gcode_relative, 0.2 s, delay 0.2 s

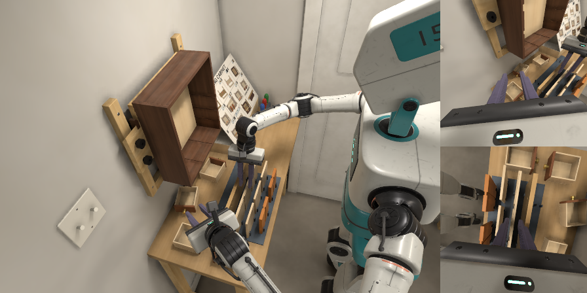R 487 3 138, -1 21 -98, 100 3 0, 26. L 552 271 307, 68 -51 -53, -60 -80 0, 35. Base. Camera 239 642 1040, 33 -63 -70, -93 -36 -11

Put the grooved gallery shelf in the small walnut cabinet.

T1 G91 G1 X0.0 Y0.2 Z-11.2
